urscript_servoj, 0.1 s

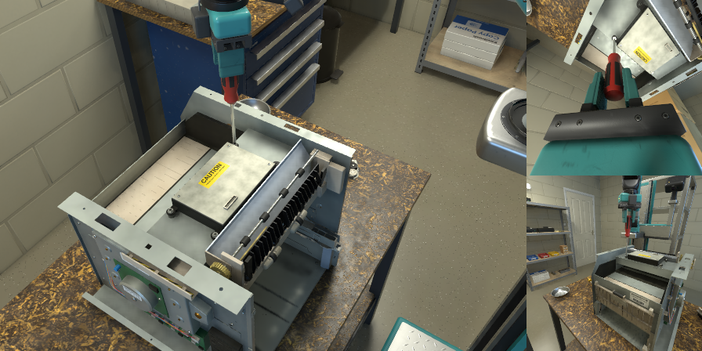R joints -28 33 81 0 66 158, 687 147 494, 0 0 -100, -78 63 0, 27. Torso joints 904. Camera 278 664 941, 38 -57 -73, -83 -55 0
servoj([-0.4952, 0.5775, 1.4178, -0.0021, 1.1449, 2.7518])
rq_move(183)
set_torso([0.904])

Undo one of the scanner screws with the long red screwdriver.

servoj([-0.4946, 0.5805, 1.4206, -0.0049, 1.1401, 2.7547])
rq_move(209)
